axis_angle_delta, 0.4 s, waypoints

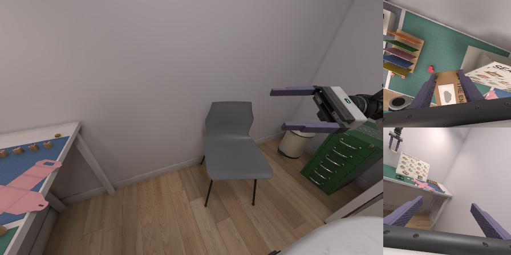R 354 -431 1083, 56 82 -8, 80 -51 32, 128. L 207 678 1057, 0 -1 -100, 91 42 0, 58. Base. Head -26 36. Camera 149 -38 1263, 73 -35 -58, -43 -90 0

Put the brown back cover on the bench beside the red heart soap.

right position: 0.1 0.0 0.0
left position: -0.1 0.0 0.1; rotation: 0.52 0.85 -0.07 0.1; gripper: 5.2
base: 3.3 0.3 10.8
